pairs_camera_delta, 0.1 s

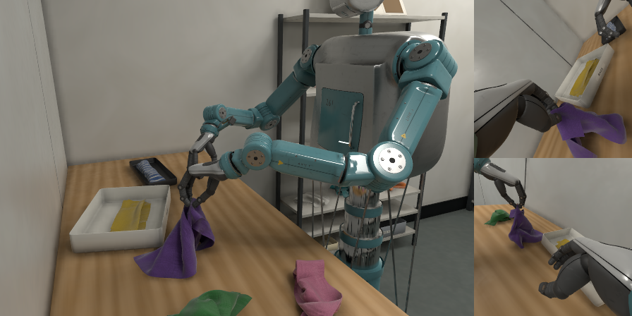R -98 49 1208, 27 96 -6, -80 19 -58, 40, tips 15 19 124, 21 74 125, 4 75 125. L -108 110 909, -35 89 30, 87 43 -25, 0, tips 16 -42 122, 20 -58 124, 4 -56 124. Base. Camera 532, -2 -96 -29

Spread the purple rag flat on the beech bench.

R: position x=+0 y=+0 z=+0 grip=+1 thumb thumb_x=+0 thumb_y=+0 thumb_z=+0 index index_x=+0 index_y=+0 index_z=+0 middle middle_x=+0 middle_y=+0 middle_z=+0 | L: position x=+7 y=-43 z=-5 rotation rx=-0.2 ry=-4.9 rz=-3.8 grip=-1 thumb thumb_x=+2 thumb_y=-20 thumb_z=-9 index index_x=+0 index_y=+15 index_z=-6 middle middle_x=+0 middle_y=+6 middle_z=-2 | base forward=+0 left=+0 turn_left=+0.0
